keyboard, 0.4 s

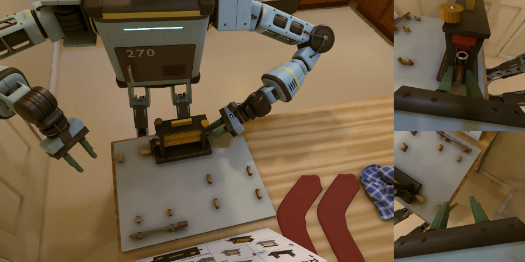R -291 693 395, 36 91 -22, -52 0 -86, 44. L 81 805 586, -81 53 -26, -24 11 96, 27. Base. Camera 872, 4 80 60, 100 -4 0

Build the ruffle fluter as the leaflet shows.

L> d20 r19 w4 z7
